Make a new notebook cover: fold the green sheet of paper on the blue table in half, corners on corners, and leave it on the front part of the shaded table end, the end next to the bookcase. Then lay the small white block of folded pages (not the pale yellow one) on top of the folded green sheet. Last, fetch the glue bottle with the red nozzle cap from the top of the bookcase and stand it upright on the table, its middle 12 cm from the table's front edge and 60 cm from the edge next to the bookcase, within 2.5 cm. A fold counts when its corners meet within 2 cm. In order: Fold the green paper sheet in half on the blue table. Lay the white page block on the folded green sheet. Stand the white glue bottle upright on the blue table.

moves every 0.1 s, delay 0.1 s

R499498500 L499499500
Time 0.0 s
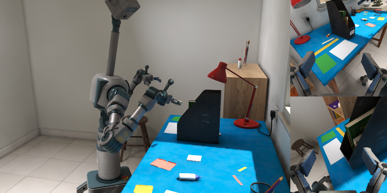C514 R537604634554533577572530437096e454637565 L515607774548520414412515455096e439658821

B500503498
B502511493
B504522486
B505532479
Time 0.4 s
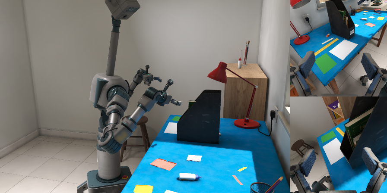C514 R536604634555533577570531436096e451637569 L516606775546521414411515457096e441658825

B507542473
R497497506 B509551468
B510557463
B511561459
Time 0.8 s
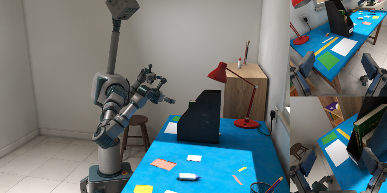C514 R528604648562533571564530429096e438637589 L522607789537520410407515465096e451659845

B512564457
B513565457
B513565457
B512563458
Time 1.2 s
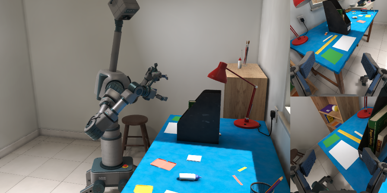C514 R520604664571533562554530422096e422637617 L532607805525520405404514477096e470658869

B511559461
B509554465
L499498499 B508546470
B507538475
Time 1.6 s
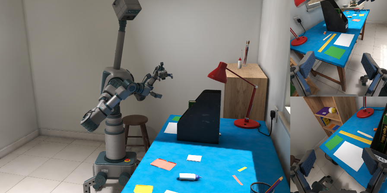C514 R515604679577533554546530416096e412638642 L541607818515520403402514488096e487658888

B505528481
B502517488
B501507495
hold
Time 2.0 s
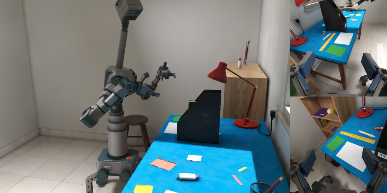C514 R513604684580533551542530414096e409638652 L545607822511520403401514492096e494658894

hold
hold
hold
hold
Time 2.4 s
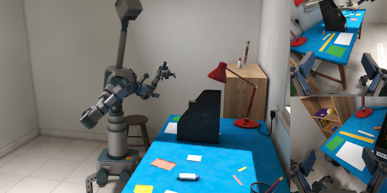C514 R513604683579533551542530415096e409638651 L545606821511521403401515492096e494658894

R514513509497501495486 L501505495501502499494 B500500500
R530529516495501490471 L503511487502503499489
R536536520494501487500 L504514484502503499500
R535536520493502487474 L504514485502503498491
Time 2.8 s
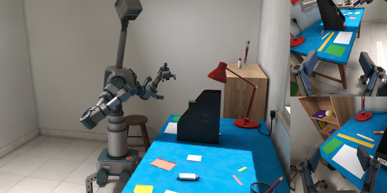C514 R524614688583527548544520413067e410639652 L547611816508522403401516495085e495659892

R534534522493502487500 L503513486502503498500
R534532523493502488485 L504513486502503498494
R531528521494503493500 L504514485502503499500
R526523520495504499497e533506493 L504514485503504499494
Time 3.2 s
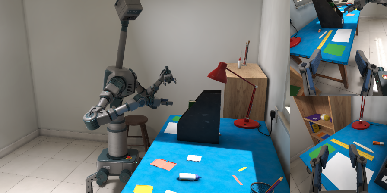C514 R539629697588518544544504410044e417637648 L549617810504525403402518501073e497661888

R520517516497506507500 L503513486503504498500
R516512513499508514500 L503513486502503498494
R515511512499509517500 L503513486502503499500
R514510511499509517497 L504513486502503499494
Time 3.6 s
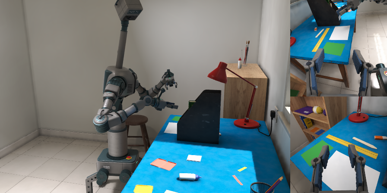C514 R547636704587534534534508406042e434642646 L551624803499529404402520507062e500662885

R514509511499509517500e551505502 L504513486502503498500
R514509512499508517500e555511509 L504514486502503498494
R514508513499508517500 L503513486502503498500
R514507514499508517497 L503513485503503499494
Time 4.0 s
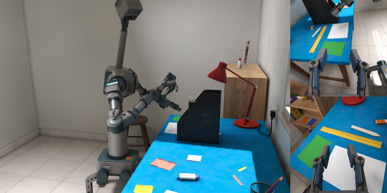C514 R554641709579556523519514403039e457645649 L553630797495531405403522512050e502664880

R514506514499508517500 L501513485503503498500
R513507514499508517500 L500514485502503498500
R513507515500508517500 L499513485502503499500
R514507515500508517496 L499512485502503499500
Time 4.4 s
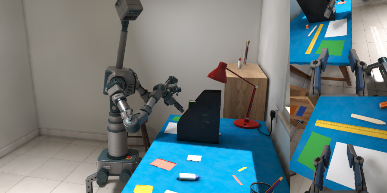C514 R561644715565575514503516401036e479647658 L553637790491535407404523518045e504665876

R514507515499508517500 L497512485502503498500
R513507515499508517500e539484521 L496512484502503499500
R513506515499508517500e535475514 L495512485501502499500
R513506515499508517497e533472514 L495511485501502499500
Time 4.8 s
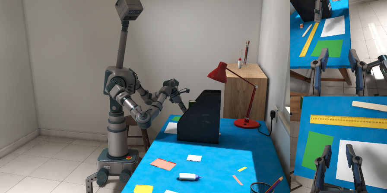C514 R567648721545589506487514402032e497641667 L552643783488537408406525522045e505667872

R513507515500508517500e530473516 L494510486502502499500
R513506515500508517500e528473518 L495508487502502499500
R513506515500508517500e527473520 L495508489501502499500
R513506516500507516497e526473522 L496507490501502499500
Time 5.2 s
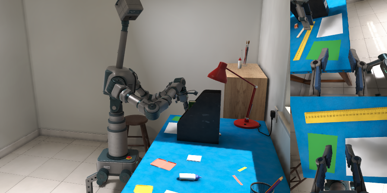C514 R573652727520598502472507404029e509629674 L550648777486539409407525526045e505668869

R513507516500507516500e524474525 L496506491
R512506514499507515500e521476526 L497504493501501499500
R507502509499505509500e513485518 L497502496
R501499503500502503500
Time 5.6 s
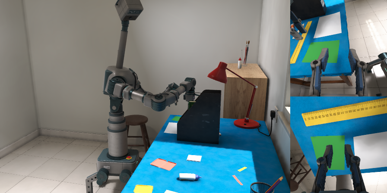C514 R579655733500600499462499408026e518619683 L549650774484541410407526528045e506669867

hold
hold
L499499500
hold
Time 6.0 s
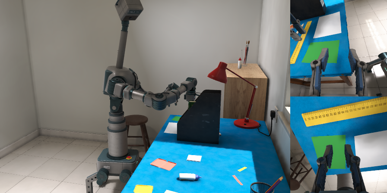C514 R579655732500600500462499408026e518619683 L549650774484541410407526528045e505669867

R499498499
L499498500
hold
R499498500
L499498500
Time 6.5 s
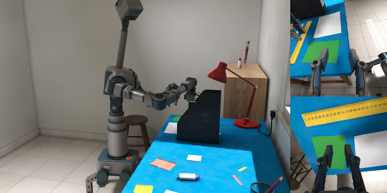C514 R579654732500600500462500408026e518619683 L549650774484541410407526528045e505669867

hold
R502506502e502499503 L497500501498500496500
R508521507501499500500e503500507 L493504503496501490500
R510530508e503505510 L490508504494501485500e478512503
R507529506500499499500 L490509505493501484500e475513502
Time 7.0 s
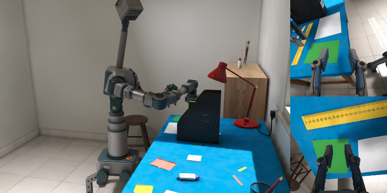C514 R582662734499600500462500407026e519619685 L547652775489537408412539527045e500672869

R502524503 L490508505493501484500
R500518500 L490508504494502484500
R499510499 L490508504494502484500
R499504500 L490508504494501484500
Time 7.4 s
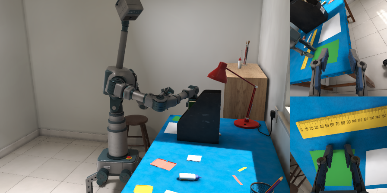C514 R582670735500600500463500407026e518623686 L543656777494530405425561524045e489676871

L491508504494501484500
L491509504493501484500
L493507503495501488500
L496502501498501494500
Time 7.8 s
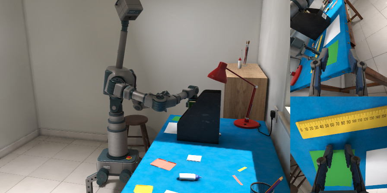C514 R582670735500600500463500407026e519623686 L539660779499521402440578518045e478679872

L499499500
hold
hold
R492503501501499500500 L498504497498500494500
R484503503501498500500 L496510494496500487500e484508489
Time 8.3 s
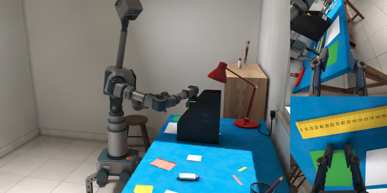C514 R582670735500600500463500407026e518623686 L539660779499521402442580518045e477679872

R479502503501497500500 L495513493496500484500
R479502503 L495512493496499484500
R480502503500498500500 L496512493496500484500
R479502504500498501500 L495512493496500484500
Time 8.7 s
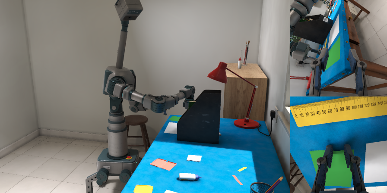C514 R575670736501600500466500406026e516625682 L538667777503513401462592511045e469683867

R479501504500497501500 L495512493496500484500
R479501503 L495510491496500485497
R481501503500498501500 L496508485497500489500
R483501503501498501500 L495505480498500493496
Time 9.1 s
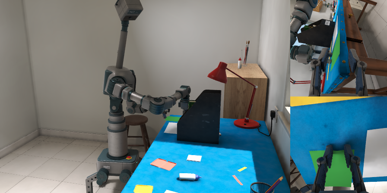C514 R567670738501600500470500405026e513626679 L536672773505506400483598505042e464685862

R488501501 L496502479499500496500e500505482
R494501500 L497500481
R497501500500500501500 L498498488
R498501501
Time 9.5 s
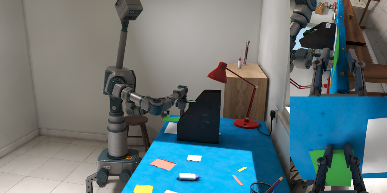C514 R564670739501600500471500404026e513626678 L535673765505504400488599503040e463686857

hold
hold
L499499500500500500460
hold
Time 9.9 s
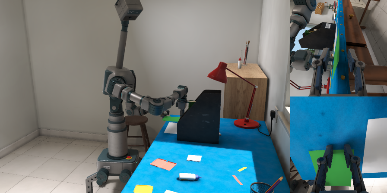C514 R564670739500600500471500404026e513626678 L534673765505504400488599503040e463686857

hold
hold
hold
hold
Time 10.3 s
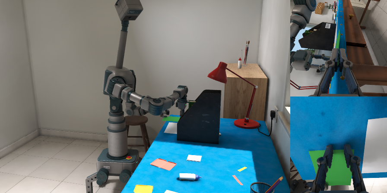C514 R564670739500600500471500404026e513626678 L534673764505504400488599503001e463686857

L500497500501500501500
L500492500502500507500
L500487500504500514500
L501485500505500518500
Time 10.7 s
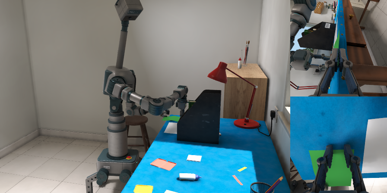C514 R564670739500600500471500404026e513626678 L535671764505507400481598506001e466686858

L502485500505500518500
L502487500505500518500
L503489500505500518500
L504489499504500518500
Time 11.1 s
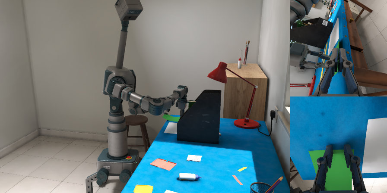C514 R564670739500600500471500404026e513626678 L536666764502516401456589514001e474684860

L504489498504500518500
L505490498505500518500
L506490499505500518500
L506490499505500517500
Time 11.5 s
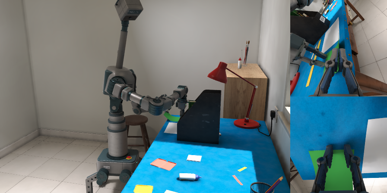C514 R564670739500600500471500404026e513626678 L538662763497523403434572520001e483683859

L506490498505500517500e522495492
L506491498505500518500
L507492498505500518500
L507492498505500518500
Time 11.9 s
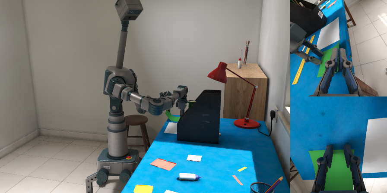C514 R564670739500600500471500404026e513626678 L541659763490529405417551525001e492680856

L507493497505500518500
L508494497505500518500
L508494497505500517500
L508494498505500517500
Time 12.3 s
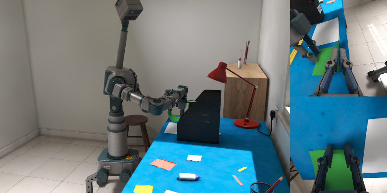C514 R564670739500600500471500404026e513626678 L545656761481533408407525528001e500677853

L508495498505500518500
L508497497505500518500
L508498497505500517500
L507498498505500517500e513493489
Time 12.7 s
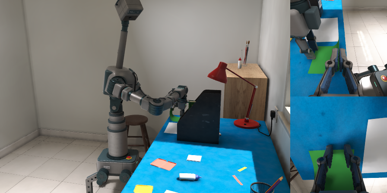C514 R564670739500600500471500404026e513626678 L549655760472534410404497529001e507673850

L507499498505500517500
L506500498505500518500
L506501498505500518500
L505501498506500517500
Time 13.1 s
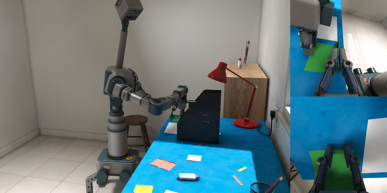C514 R564670739500600500471500404026e513626678 L552655759463532413409470528001e512670846

L505501498506500517500
L505502499506499517500
L504503499507499517500
L503503499507500517500
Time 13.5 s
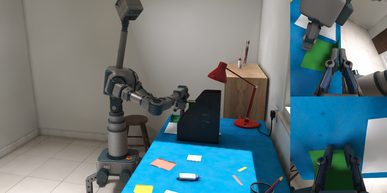C514 R564670739500600500471500404026e513626678 L555657758455530416420445523001e516667843

L504503499506500517500
L504505498507499517500
L505506498507499516500
L505507499508499516500
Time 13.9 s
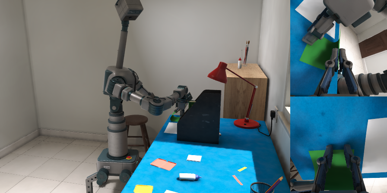C514 R564670739500600500471500404026e513626678 L557659758448526418437424516001e519665840

L505507499508499517500e505495489
L504508498508498517500
L504509498508498516500
L503511499509498515500
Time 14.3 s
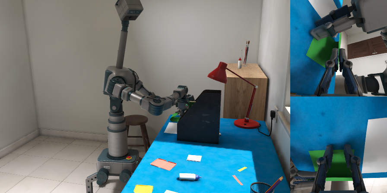C514 R564670739500600500471500404026e513626678 L559663757444522420458410505001e520663837

L504513499510498515500
L508510498511498512500
L512505496512498509500
L509501498508498505500
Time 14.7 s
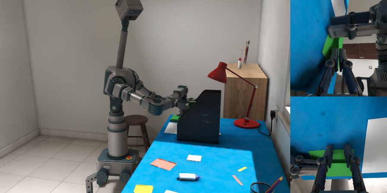C514 R564670739500600500471500404026e513626678 L563668756441522422477403490001e524659834

hold
hold
hold
R498496500 L499499500
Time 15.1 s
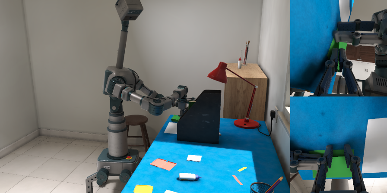C514 R564670739500600500471500404026e513626678 L564668755442525423480403485001e525658834

R500491500
R505484499 L500499500501500500500
R507479499500500500495 L501500500
R502470501e506478501 L503501499503500501500
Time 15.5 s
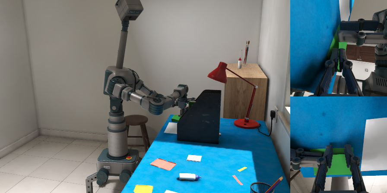C514 R566666738500600500471500404026e514623678 L565668755442525423480403484001e525658833

R491465505500500500490e505469497 L504502499504499502500
R477475511e502477495 L504504499504499501500
R467491518500500500496e500485495 L503506500503499501500
R467503518e500494498 L502508500503499500500
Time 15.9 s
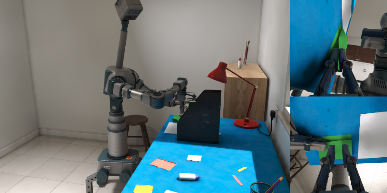C514 R560655742501600500471500404014e515613676 L566668755441526424483403480001e527655831

R473509515 L502510500
R484517509
R495521503
R499520500
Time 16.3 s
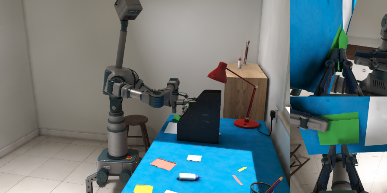C514 R550660747501600500471500404012e514616676 L566668755441526424484403480001e527655831

R500516500
R499513500
R499511500
R500509500
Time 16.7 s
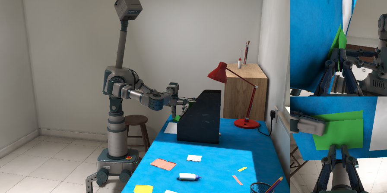C514 R549667748500600500471500404012e513619676 L566668755441526424484403480001e527655831

R500510500
hold
R500505499
hold
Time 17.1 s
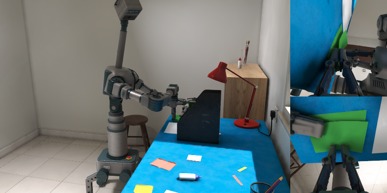C514 R549670748501600500471501404011e513620676 L566668755441526424484403480001e527655831

hold
R500501499 L502508500502499499511
R500500499 L502506500
R500498499 L502504500
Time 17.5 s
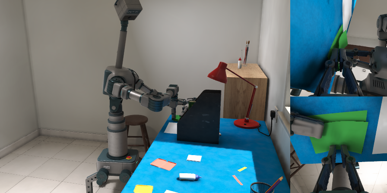C514 R549670748501600500471501404011e513620676 L566669755441526424484403480006e527655831

R500497499 L501501500
R502496499
R503497499
R503498499
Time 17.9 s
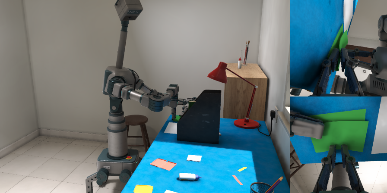C514 R550669747500600500471500404012e513620676 L566669754441527424483404478009e527655832

R503499499
hold
hold
hold
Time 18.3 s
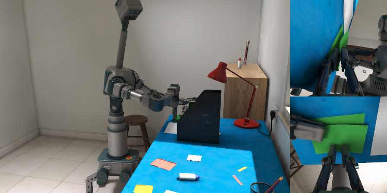C514 R551669747500600500471500404012e513620676 L567669754441528424483404478010e527655832

R500495501
R499492501
R498491501
R497492500
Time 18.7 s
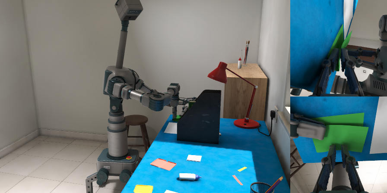C514 R551666747500600500471500404012e514619676 L567669754441528424483404478009e527655832

R498494500
hold
hold
hold
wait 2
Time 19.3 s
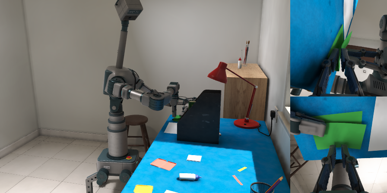C514 R550665747500600500471500404012e514618676 L567669754441528424483404478009e527655832

R500500501
hold
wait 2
R510488492500499500506
R522478484500497500511
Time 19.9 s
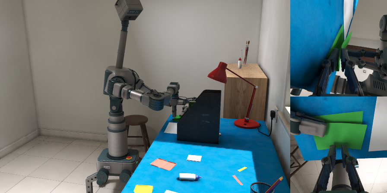C514 R551665747500600500471500404012e514617675 L567669754441528424483404478009e527655832

R531482482500497500500
R534493485500497500505
R530504489500497500500
R521512493
